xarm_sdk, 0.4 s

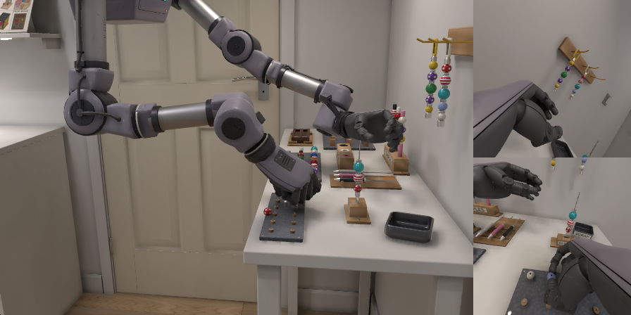R 450 -256 18, 4 44 -90, 97 -24 -7, 2, tips 15 34 108, 22 58 110, 5 43 69, -12 41 61, -27 39 55. L 619 -186 142, 0 -98 -19, -95 6 -29, 21, tips 15 -29 125, 22 -65 126, 5 -65 125, -12 -65 122, -32 -65 109. Base. Camera 481 -1140 338, -17 95 -25, 99 17 -2
right.set_servo_cartesian([450.2, -256.2, 17.7, -175.4, -25.8, 74.0])
right.set_gripper_position(21)
right.move_thumb(15.4, 33.5, 107.7)
right.move_index(21.9, 58.4, 109.8)
right.move_middle(5.0, 43.4, 68.8)
right.move_ring(-11.5, 41.3, 60.6)
right.move_little(-27.3, 38.6, 55.2)
left.set_servo_cartesian([619.3, -186.1, 141.8, -123.4, -69.4, -148.5])
left.set_gripper_position(183)
left.move_thumb(15.3, -29.0, 124.7)
left.move_index(22.0, -64.8, 125.5)
left.move_middle(5.0, -64.7, 125.4)
left.move_ring(-12.4, -65.1, 121.8)
left.move_little(-31.9, -65.2, 109.3)
base.move(0.0, 0.0, 0.0)

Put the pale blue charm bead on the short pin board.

right.set_servo_cartesian([450.7, -256.0, 16.4, -175.5, -25.8, 73.9])
right.set_gripper_position(34)
right.move_thumb(15.4, 32.5, 107.7)
right.move_index(21.9, 59.3, 109.7)
right.move_middle(5.0, 43.3, 68.9)
right.move_ring(-11.4, 41.1, 61.2)
right.move_little(-27.1, 38.7, 55.1)
left.set_servo_cartesian([619.4, -186.1, 141.8, -123.4, -69.4, -148.5])
left.set_gripper_position(181)
left.move_thumb(15.3, -29.9, 124.2)
left.move_index(22.0, -64.7, 125.1)
left.move_middle(5.0, -64.8, 125.4)
left.move_ring(-12.6, -65.1, 121.8)
left.move_little(-31.8, -65.5, 109.3)
base.move(0.0, -0.1, 0.0)
